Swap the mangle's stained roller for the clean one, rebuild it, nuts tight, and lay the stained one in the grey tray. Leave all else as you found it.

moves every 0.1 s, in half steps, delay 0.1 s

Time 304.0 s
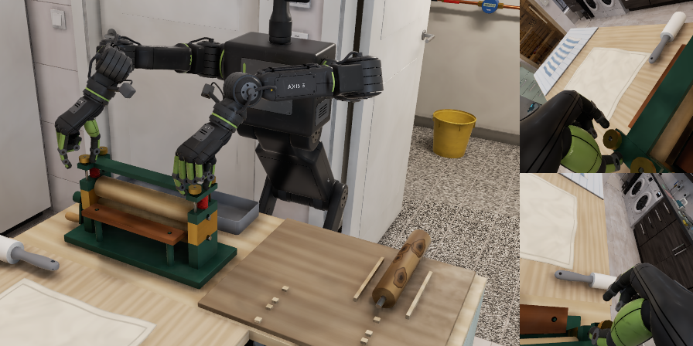C525 R404643564501600500420500440025t517518625i515574626m506543574r490540566l479539559e411608655 L473643536499600498579501561022t515480624i515427625m506457574r490460566l479461559e560597587

R464498513
R469498532t496501499
R478498545t494500499
R488500536t492496500
Rt494494500
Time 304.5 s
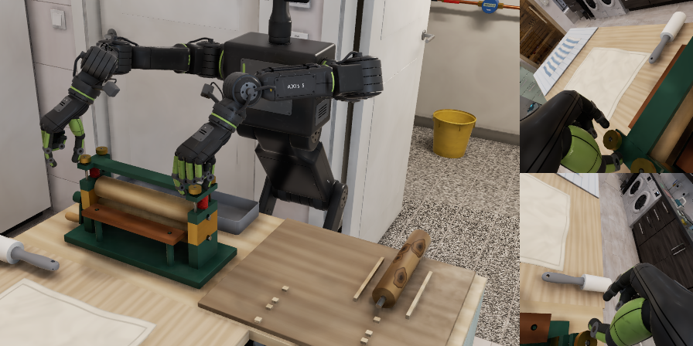C525 R396643569501600499420500440019t516524624i515574626m506543574r490540566l479539559e405608661 L473643536499600498579501561023t515480624i515427625m506457574r490460566l479461559e560596587

Rt498497500
Rt501499500
hold
hold
hold
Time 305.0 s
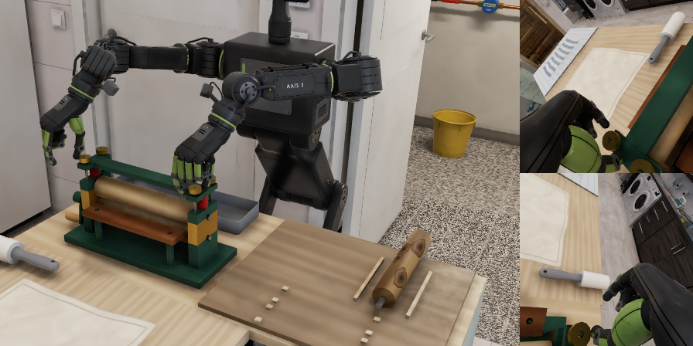C525 R396643570501600499420500440023t514521624i515574626m506543574r490540566l479539559e405608661 L473643536500600498579501561023t515480624i515427625m506457574r490460566l479461559e560596587

L502498501
hold
hold
hold
R520498514
R538498521
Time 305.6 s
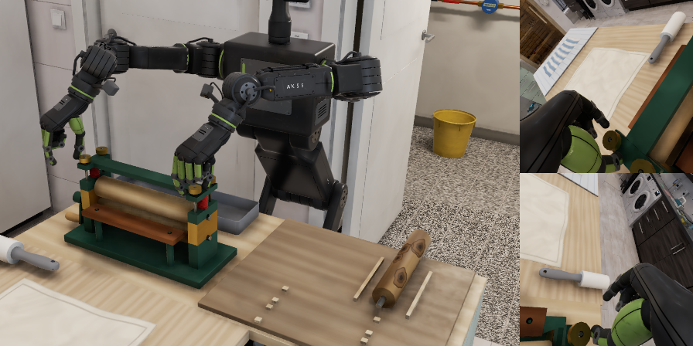C525 R396643570501600499420500440023t514521624i515574626m506543574r490540566l479539559e404609662 L473643536499600498579501561023t515480624i515427625m506457574r490460566l479461559e560597587

R549496513e503494497
R551496500e513490486
R536496495t503499501
hold
Rt501500500
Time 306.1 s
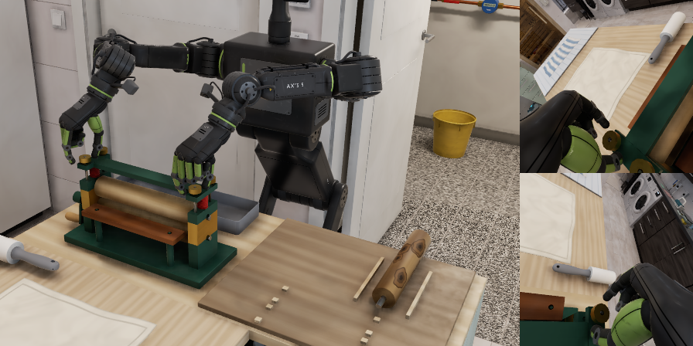C525 R407643572500600499420500440023t515520624i515574626m506543574r490540566l479539559e406607661 L473643536499600498579501561023t515480624i515427625m506457574r490460566l479461559e560597587

hold
Rt499500500
hold
hold
hold
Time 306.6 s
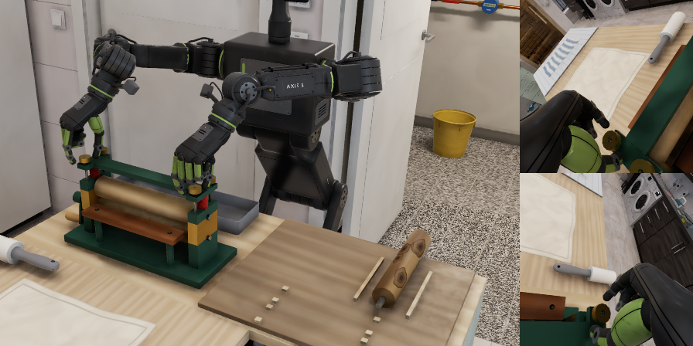C525 R406643572501600499420500440023t515520625i515574626m506543574r490540566l479539559e405607661 L473643536499600498579501561023t515480624i515427625m506457574r490460566l479461559e560597587

hold
hold
R499500504489496490500 L503498503504490507500
R498500507479494481500 L505498503506480517500
R496498509473492476500 L505498503507474521500
R496498509473492476500 L505498503507472521500
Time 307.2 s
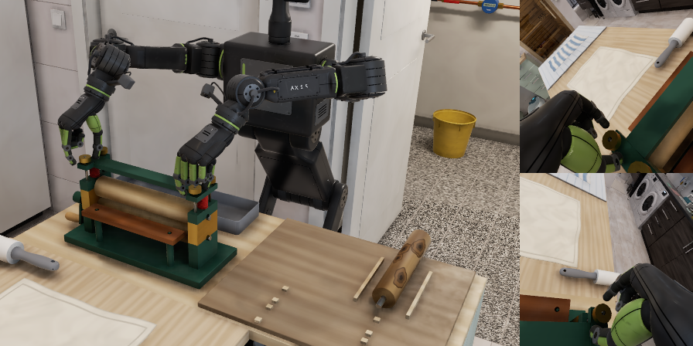C525 R406643572512598487423501437023t515520625i515574626m506543574r490540566l479539559e400611667 L473643536489599501571506571023t515480624i515427625m506457574r490460566l479461559e564597586

R498500507473492476500 L507500502509472520500e519494503
R497502505473490474500 L506500500510472522500
R497502505471490474500 L507500502510472522500
R498502507471492474500 L507502502508472523500
R498502507473492474500e480530542 L507502502507472521500
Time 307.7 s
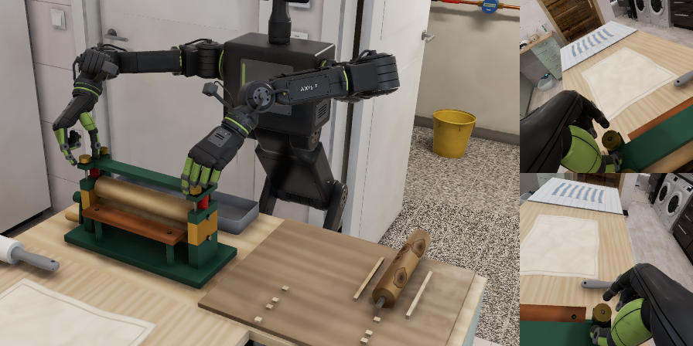C525 R406643572536586465429501430023t515520625i515574626m506543574r490540566l479539559e392620680 L473642536468595504547512587022t515479624i515427625m506457574r490460566l479461559e570595587

R497502505473492474500 L507504502509470520500
R499502504476492477500 L505504503510470522500
R499502504481494482500 L505504503507472521500
R500500502489496490500 L505504503507472521500t501502500
L505504503508472523500
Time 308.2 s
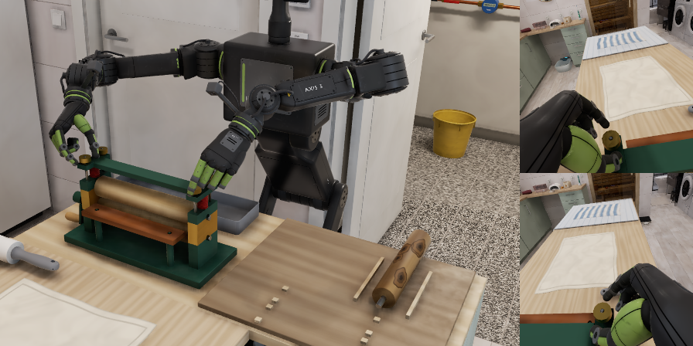C525 R406643573553570453433500425023t515520625i515574626m506543574r490540566l479539559e390627689 L474643536450586500520512597022t515479624i515427625m506457574r490460566l479461559e575595588

L505504503510472522500e506508499
L507504502509472520500
L505502505507470521500
L503502505507472521500t499501501
L503502503507476519500
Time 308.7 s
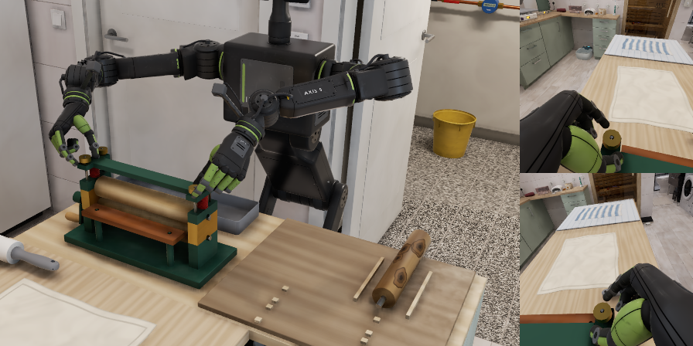C525 R406643573553570453433500425023t515520625i515574626m506543574r490540566l479539559e390627689 L474643537434575491492505600023t516480624i515427625m506457574r490460566l479461559e577598587

L505500503506480515500
L503500503504488509500
L502498501
Lt499499499
hold
hold
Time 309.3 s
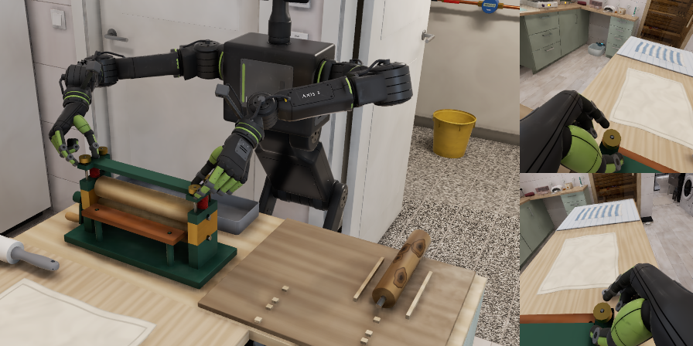C525 R406643573553570453433500425023t515520625i515574626m506543574r490540566l479539559e390627689 L474643537430570486482501598022t515480624i515427625m506457574r490460566l479461559e577600586

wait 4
Rt500506500i500493500 L499498502t500496500i500504500
L499498502500498500500
R503498503t500506500i500492500 Lt500496500
Rt500505500i500492500 L501498504t500496500i500504500
Rt500505500i500493500 Li500504500
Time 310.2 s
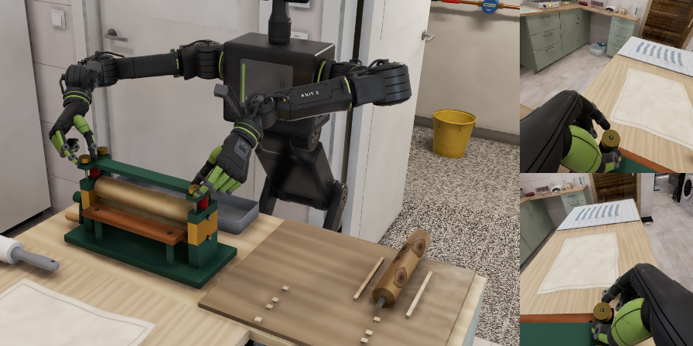C525 R406643573553570453433500425013t515527625i515566626m506543574r490540566l479539559e390627689 L474643537430570486481501598016t515475624i515431625m506457574r490460566l479461559e576600586

Rt500505500i500497499 Lt500497500i500504500
Rt501507498i502488497 Lt500497500i500504500
Rt502523492i504473490m500500498r500500498l500500498 Lt500496500i500504500
Rt505536483i508460480m500500497r500500497 Li500499500
Rt505541479i509457475m500500497l500500497 Lt501494499i501507499
Ri510457475m500500497r500500497 Lt502479493i504523492m500500498r500500498l500500498
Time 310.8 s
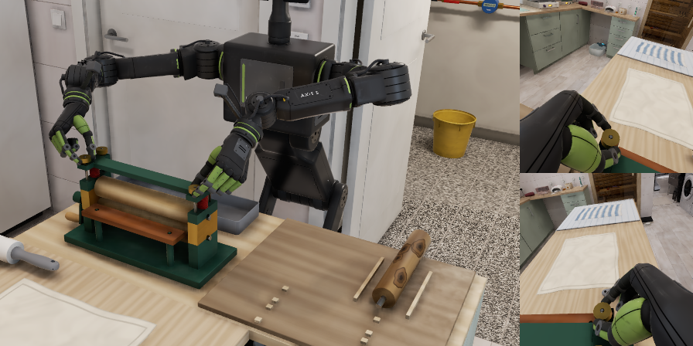C525 R406643573553570453434500425008t515530624i515563626m506544571r491540563l479539557e390627689 L474643537430570486481501598011t515471624i515433626m506457574r490460566l479461559e576600586

Rm500500497r500500497l501500498 Lt504465484i507537482m500500497r500500497l501500497
Ri509456474m500500497l501501498 Lt505461480i508540478m500500497
Rt506539480m500500497r499500497l501501498 Lt505461480i507540478m500500497r500500497l501499497
R500498502500504500500 L502498501500504500500m500500497r500500497
R503498503500516502500m500500497r500500497l500500498 L502498500500516500500m500500497l500500498e509498502
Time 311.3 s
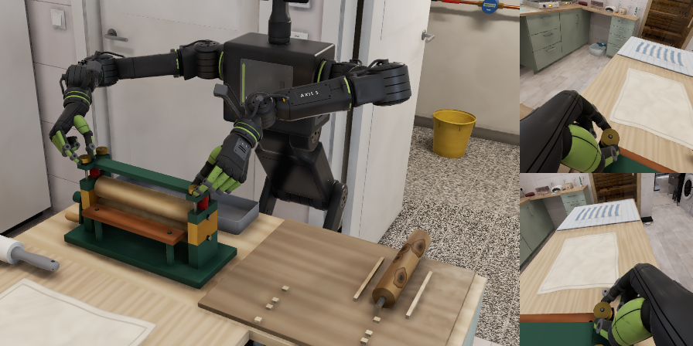C525 R406643573553570452433500426008t514531624i516564626m506544567r490540560l479540554e390627689 L474643537430570487482501598007t515469624i515436625m506457570r490460561l479460555e576600586

R503498505500530502500 L503498497500530500500t505462481m500500497r500500497l500500498
R504498507500536500500m500500497r500501498l500500498 L503498495500536500500
R503498505500538500500 L503498495500536500500m500500497r500499497l500499498
R503498505500538500500 L503498497500536500500
R503498505498536500500t507538481m500501499r500501499l500501499e505494480 L501496498500534500500m500500497l500499498e502502500
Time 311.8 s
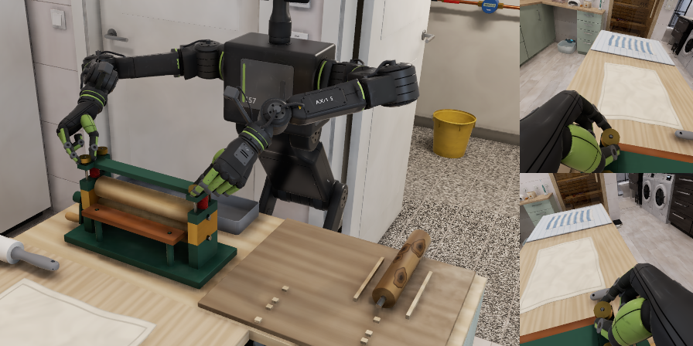C525 R407643573536570439413500450007t513532623i516565626m506544564r490541557l479540552e390627687 L474644537430571509513501599008t516469624i515436625m506456565r490459558l479460553e581601587

R501498504498524500500 L501496498500522500500m500499498r499499499
hold
Rt509537481r499501499
Lt503461480i508539479m500499499r500499499l500499499
R499498502500502502500 L500496502500502500500
R501498504500514500500 L500496500500514500500
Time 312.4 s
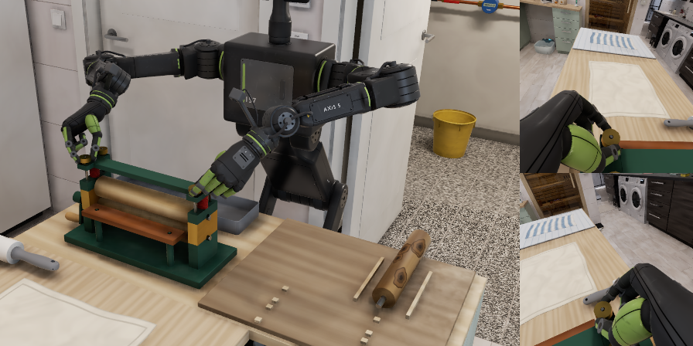C525 R407643573529570435409500459008t513532623i516565626m506545563r490542556l478541551e391626686 L474644536431571515523501597009t517470624i515436625m506455563r490458556l478458551e581601587

R503498503500526500500 L500496498500526500500
R505498503500532500500 L500496498500532500500
R505498503500532502500 L500496498500534500500
R503498505500532502500t511536482i509454474r500501500 L500494498500534500500
R503498505498532500500 L498494500500532502500
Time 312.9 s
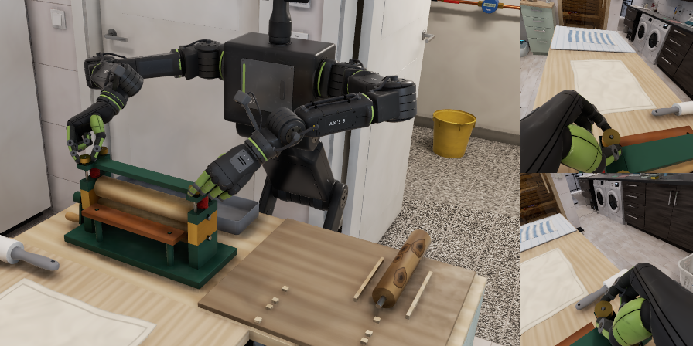C525 R407643573514570430402500481007t512533623i516566627m506545563r490542556l478541551e393626678 L474644536437571531546502589009t518470624i515437625m506455563r490458556l478458551e579612584

R501498506498520500500 L499494502500520502500t500460479r500499500
R499498504500508502500
R497498505500504502500t513534483
hold
R498498507500506502500 L501494504502504500500
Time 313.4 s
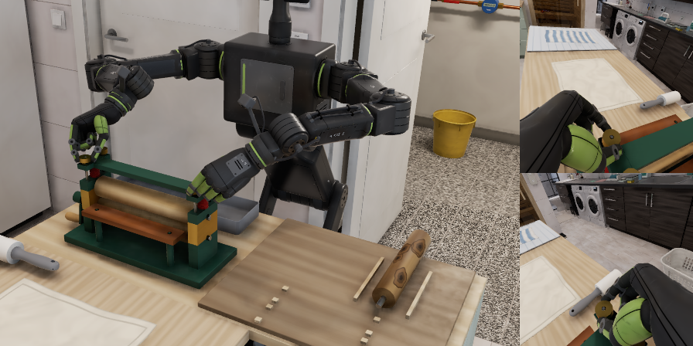C525 R408643573507570429400501491007t510534622i516567627m506545563r490543556l478541551e395626675 L474644536440571538555502583009t519470624i515437625m506455563r490457556l478458550e577616584

R501500506500518502500t514534483 L500494500501518498500
R503500505500530500500 L500494498501528498500t499460479e451512492
R503500503500524500500 L500494500502522500500
Rt516533484
Rt516534483i511451472
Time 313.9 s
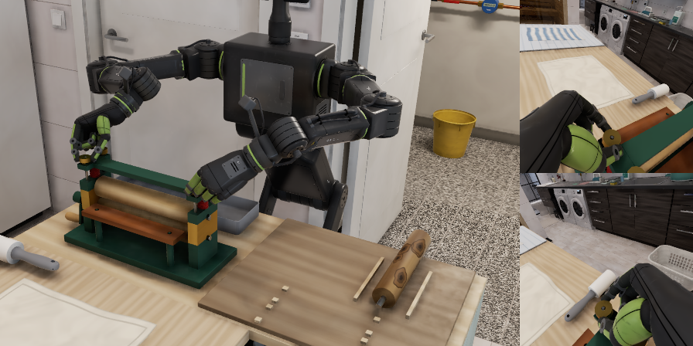C525 R407643574497570429400501506006t512534623i515566626m506545563r490543556l478541551e397626671 L474644536446571546566501575010t519471624i515437624m506455563r490457556l478458550e572617583

Ri511455475
R503496495t509528488i507464484 L502496501500506500500t499459479
Rt503510497i502488497 L506496492500516498500
R502494493t499500500i500502500 L506496490500528498500
R504494493500500500500t500498500i500505500 L506498490500520500500
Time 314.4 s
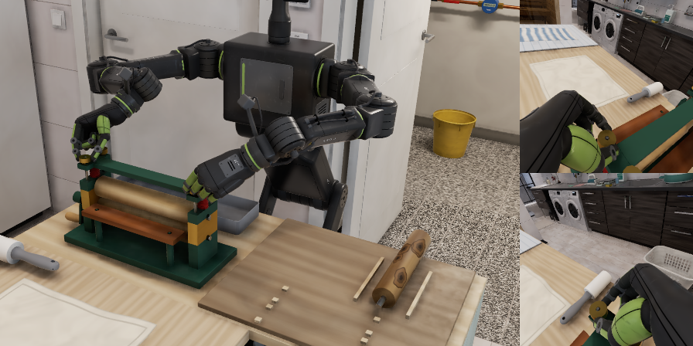C525 R407643574495570429400500507009t514531624i515564626m506545563r490543556l478541551e397626670 L473644537451571551572500569007t514469624i516438624m506455562r490457556l478458550e565619582

Rt500497500i499506500 L508498492500508502500
Rt502490500i500511500m500500502r500498503l500500503
Rt502489500i500506499m500500506r500497504l500499503
Rt501492500m500500507r500499505l501498506
Rt500498501i500499500m500500506r500499503
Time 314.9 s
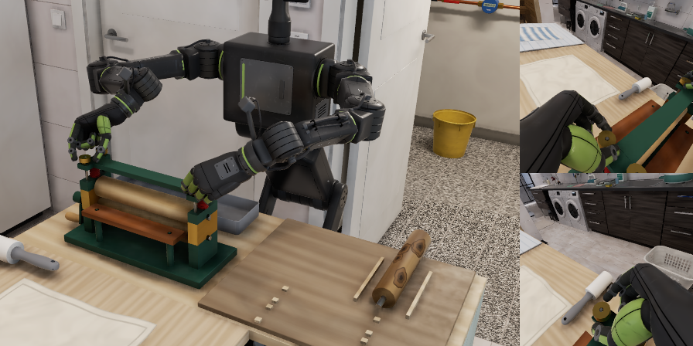C525 R407643573495570429400500507024t515520624i515574625m506544567r490541559l478541554e398626670 L473644537454571554577501564007t516469624i516439624m506455562r490457556l478458550e563619582

Rm500499505r500500502l500500503
R506498499m500499504r500500502l500500502
Rr500500502l500500502
Rr500500502
Rr500500502
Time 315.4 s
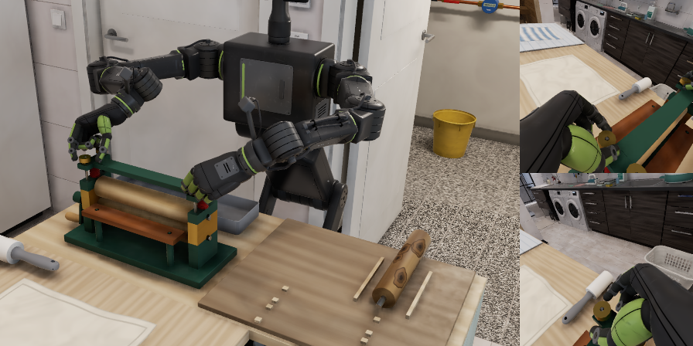C525 R407643573496570429400500507024t515520625i515574626m506543574r490540564l478539559e398626669 L473644537454571554577501564007t516469624i516439624m506455562r490457556l478458550e563619582

Rr500500502
R504488501 L510496491t500479492i504520492
R504468501e501480498 L510494491t500501500i500501500e492498502
R504456501500498500500r500500501 Lt500502500i500498500e489494499
R505458505500492500500m500500501 L509492496t499503500i498496500
R505468511500484500500 L508482498t498509499i499489500m500500502r500501502l500501501
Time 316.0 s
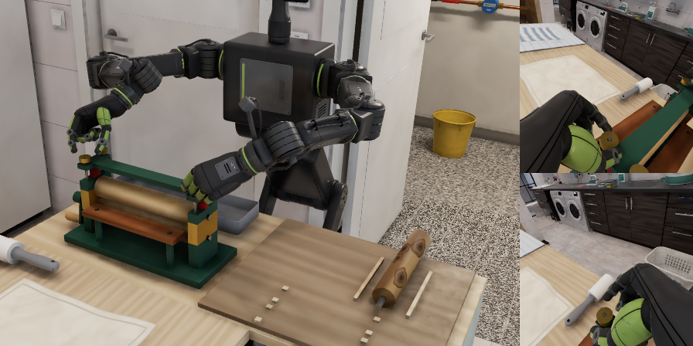C525 R408636573497570429400500504024t515520625i515574626m506543574r490540566l478539559e397621670 L474643536454571553576501565014t516475624i516436625m506455562r490457556l478458550e563618582

R507486519500474500500 L505470503t498521499i499474500m500501506r500500504l501502505
R507494527500464500500 L504452507499498496500t499531500i500464500r500501504l500502504
R506498533500454500500 L510442508497492495500t500531499i500468498m500500506r500502506l501502506
R508498533500450500500 L521450509496486491500m500500506r500502505
R512498532500450500500 L531470509493478487500r500501504l501500504
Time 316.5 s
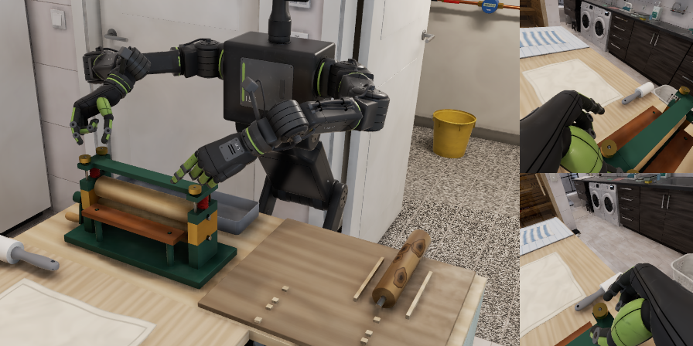C525 R411634580522571433405500469024t515520625i515574626m507543574r490540566l478539559e391623685 L476632536454574550573499569069t515510624i515397624m506456570r490459563l479461557e567612583

R511500526498456500500 L544484510490468484500i500498499m500501504l500500502
R509504520498464499500 L557488513489458480500i500497499r500500502l500500502e580444523
R508512515500476498500e495504528 L565488515486452477500
R504528509500488500500 L568488516485448473500
R501534504 L562488516485452475500
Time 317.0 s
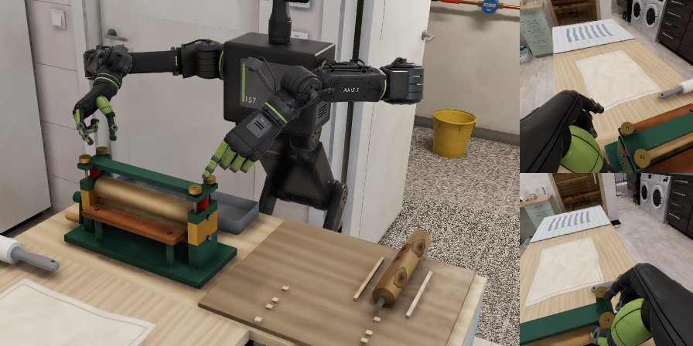C525 R413637585540570441417500444024t515520625i515574626m507543574r490540566l478539559e388625697 L491629538456587522540497592071t515513623i515396624m506457574r490460566l478461560e587596590

R500538502 L552492512488458476500
R500524502500500500500 L541494508491466482500
R500510502 L528496505495476487500
L517496504496486491500
L507496504
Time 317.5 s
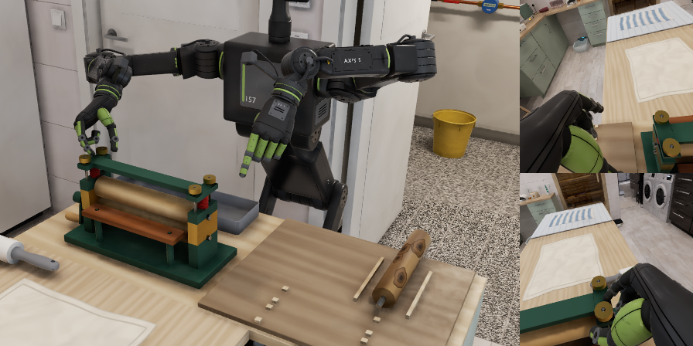C525 R413644585540570441418500443024t515520625i515574626m507543574r490540566l478539559e388627698 L501628539465594503513501599071t515513623i515396624m506457574r490460566l478461560e591588595

hold
hold
hold
L500498502
hold
R499498502 L499498502
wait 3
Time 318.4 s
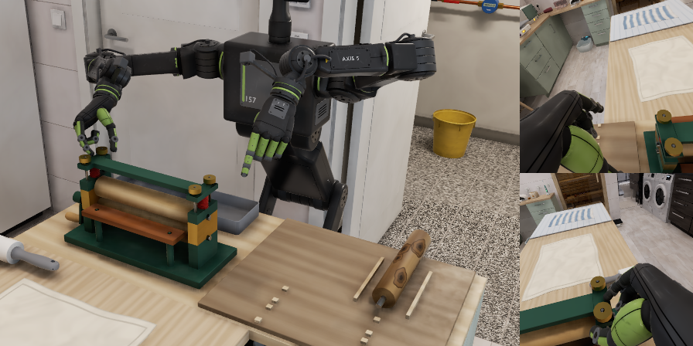C525 R413644585540570441417500443024t515520625i515574626m507543574r490540566l478539559e388627698 L501628539466594503513501599071t515513623i515396624m506457574r490460566l478461560e590588595

R501496504t500507500i500494500
hold
R501496504i500494500
Rt500506500i500493500
Rt500506500i500494500
hold
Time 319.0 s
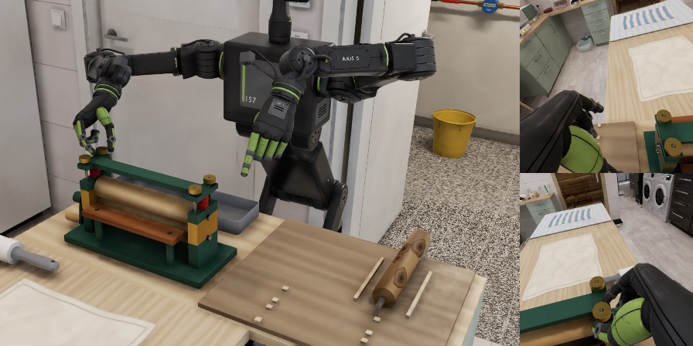C525 R413643586540570441417500444012t515528625i515566626m507543574r490540566l478539559e388627698 L501628539466594503513501599071t515513623i515396624m506457574r490460566l478461560e590588595

Rt501509497i502489497m500500499
Rt503527490i505472489m500500497r500500497l501500498
Rt506541479i509458477
Rt506545474i509455472m500500497r500500497l501500497
Rt507546474i510455472m500500497r500500497
Rt507544475m500500497r500500497l501500498
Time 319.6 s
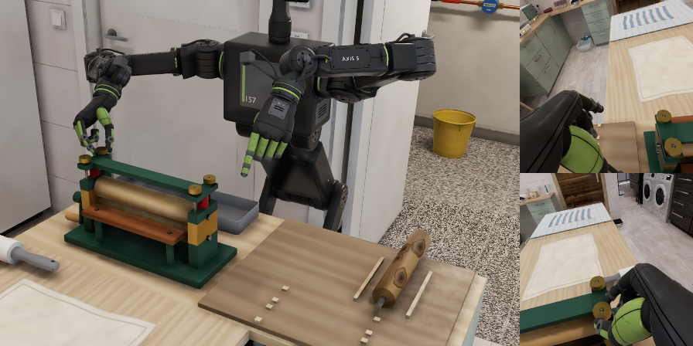C525 R413643586540570441418500443007t514532624i515565626m507544571r490540563l479539556e388627698 L501628539466594503513501599071t515513623i515396624m506457574r490460566l478461560e590588595

Rt507543476m500500497r500500497l500500498
Ri510453471m500500497r500500497l500500498
R498496500500502500500
R502496501500512500500m500500497r500501497l500501498
R505496503500524500500
R505496503498530500500m500500497l500501498
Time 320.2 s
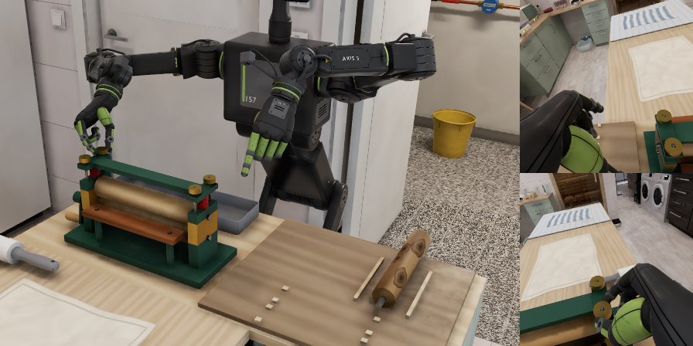C525 R413643586537570439414500448007t513533624i516566625m507544566r490541558l479540553e388627696 L501628539466594503513501599071t515513623i515396624m506457574r490460566l478461560e590588595

R505496503498532500500
R503498503500532500500t510541477i510452471m500501498r500501499l500501499
R501498504500530502500
R499498504500520502500t513539478i510450470l500501499e506496476
Rt514538479i510451472r499501499
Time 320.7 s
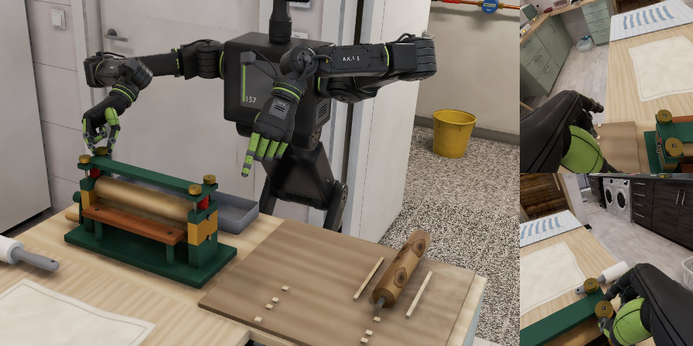C525 R414643585520570431404500472006t509536622i516568626m507545563r490542557l478541551e390628689 L501628539466594503513501599071t515513623i515396624m506457574r490460566l478461560e590588595

hold
hold
Li501499500m500500501
Li503499500m499499511
Rt516538479r500501500 Li506499500m498486534
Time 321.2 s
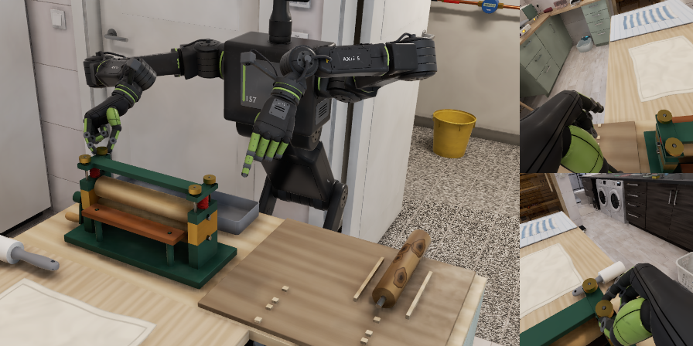C525 R414643585520570431404501473006t509536622i516568626m507545563r490542556l478542551e390627689 L501628539466594503513501599072t515513623i516395624m506457577r490460566l478461560e590588595

Li507499500m499456547
Li506499500m501442538
R495498503 Lm502452518
Li501500500m502473502
Rt517538479
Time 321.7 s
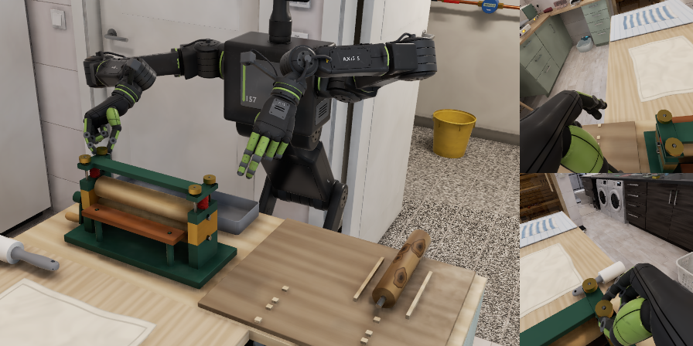C525 R414643586520570431404501473006t510536622i516568626m507545563r490543556l478542551e390627689 L501628539466594503513501599096t515513623i524394624m506398626r490460566l478461560e590588595

hold
Rt510521492i504472490 L513502503502494500500t500488501i500511501m500512500
R495496503t499500500i500499500 L535510501503484495500i500509501
R497494503t499498500i499503500 L566520500504472493500t500492501i500507501m500512500
Rt499497500i498505500 L597530501506462490500t500495500i500505500
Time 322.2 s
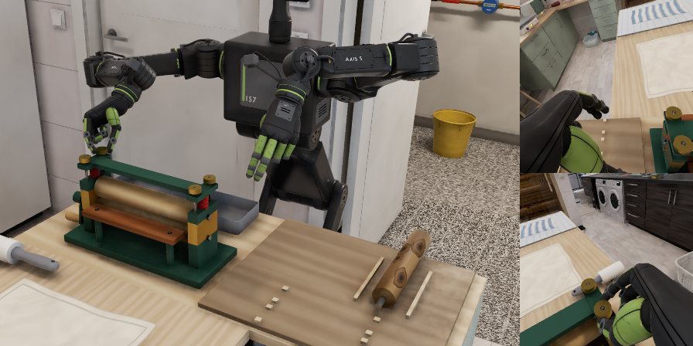C525 R414643586519570431404500474010t509532623i517569626m507545563r490543556l478542551e390627689 L509631539468595501501499600082t515502624i524403625m507406625r490460566l478461560e594588596

R500486502t502488500i499511499m500499503r500499502l500499501 L617536500507454488500t500490501i500506501m500504500r500500499l500500499e547508521
R500468502t505473500i499520499m500499506r500500504l501497503 L625540498507450486500t500497500i500504500m499500500r500501500l501500500e543508522
R500452506t506461500i499528499m500500507r500499505l500499504 L628540499508448484500i500501500e543524514
R495444514503496503500t504465499i500526498m500500506r500499503l501499503 L628540499508446484500m500499500r500500501e539534509
R488450528507492504500t502479499i500516498m499500505r500497504l501499506 L629542497508446484500e535536508
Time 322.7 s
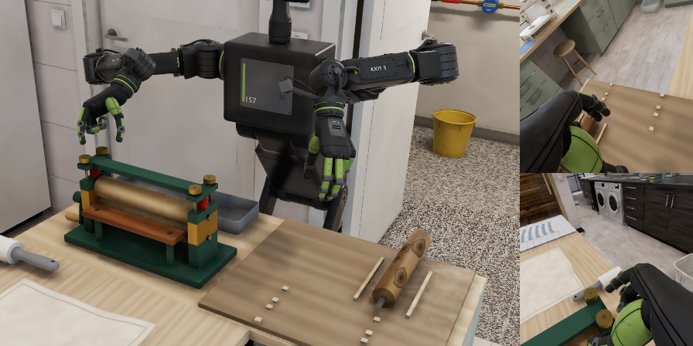C525 R413634587518571432404499473062t514495624i515600625m507544570r490542561l478540554e390624688 L542642538481598496455495589075t515498624i524408626m506408625r490460566l479461560e607594601

R482464544514488507500m499500504r500498504 L627544497508448484500e535542508
R474472562519480512500t500499500r500499505 L623540498507448486500e529536507
R467478581526474514500r500500502 L617540498507450486500e523526509
R460478595531470515500r500500501 L603544499507458486500
R456476604533466517500 L586554499505464488500
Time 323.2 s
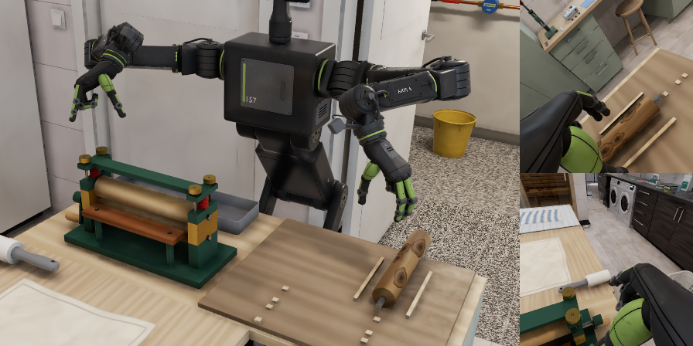C525 R406627605521585452411496455071t515488623i516604624m506544574r490540565l479539559e387618704 L575654537495600498420497560075t515498624i524408626m506408625r490460566l479461560e615603604

R459478599533466517500 L565566498504472491500
R466482587529470516500 L543576500503482495500
R473486566522476513500 L522572499501490498500
R481490548517484510500 L508556500e498526492
R489494530510490506500 L502532501e501524496
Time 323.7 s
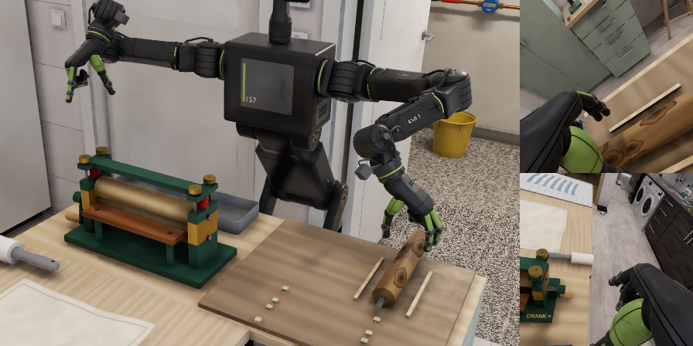C525 R397624627518596478425499434071t515488623i516604624m506544574r490540565l479539559e387616718 L586673537500600500411500547075t515498624i524408626m506408625r490460566l479461560e616610602

L500512502e502510500
L500500502
R500498502
hold
hold
L499518502t500495500i500504500m500505500
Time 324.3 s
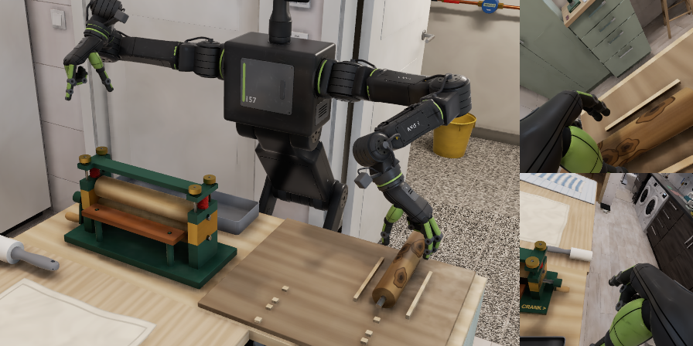C525 R396623628517596480426499432071t515488623i516604624m506544574r490540565l479539559e387616719 L586675537500600500412500547075t515498624i524408626m506408625r490460566l479461560e616611602

L499538502500502500500
L499548502t500495500m500505500e496526493
L500544500t500495500i500504500m500505500e494524491
L500534502t500495500i500504500m500505500
L500522502500500500500t500495500m500505500
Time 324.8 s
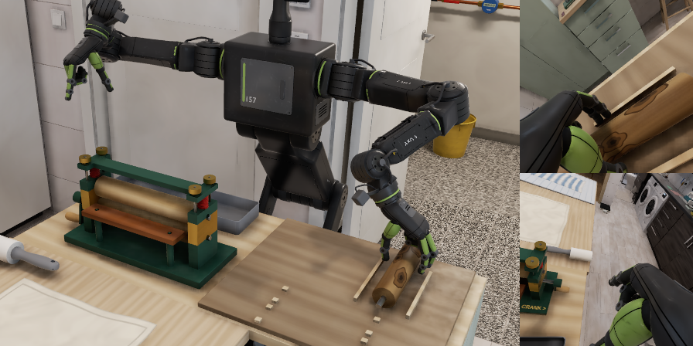C525 R396623628517596480426499433071t515488623i516604624m506544574r490540565l479539559e387616719 L586686537500600500412500547061t515491624i523414626m506416625r490460566l479461560e615616601

L500510502t500496500i500504500m500505500
Lt500496500i500504500m500505500
Lt500496500i500504500m500505500
Lt500496500i500505500m500505500
Lt500496500i500505500m500501500
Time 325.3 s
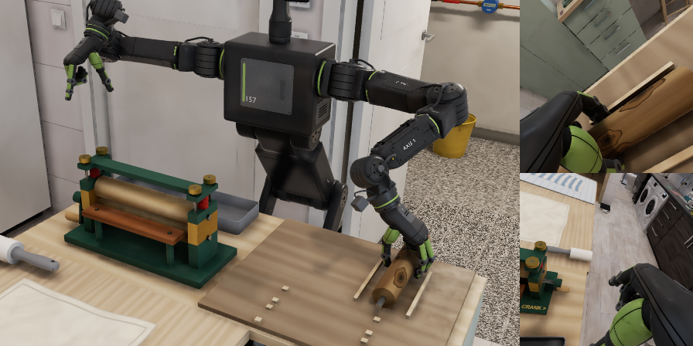C525 R396623628517596480426499433071t515488623i516604624m506544574r490540565l479539559e387616719 L586687537500600500412500547049t515485624i523420626m506422625r490460566l479461560e615616600

Lt500496500i500505500m500499500
Lt500501500i500506500
Lt500494499i500504499m500504499r500500499
Lt501476495i499512498m500513497r500500497l500500498
Lt503460487i498519495m499520494l500500497
Lt504456484i498522494m499521493r500500497
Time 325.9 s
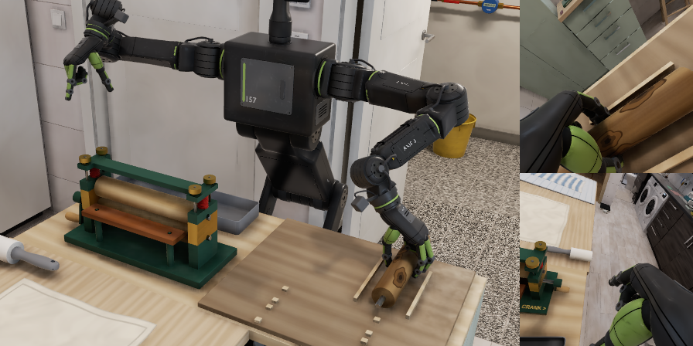C525 R396623628517596480426499433071t515488623i516604624m506544574r490540565l479539559e387616719 L586688537500600500412500547042t515482624i524425625m506424625r490460564l479461558e615616600

Lt504456483i498524493m499522492r500500497l501500497
Lr500500497
Lr500500497l501499498
Lr500500497l500500498
L499494502
L499492502t505457483r500499497l500500498
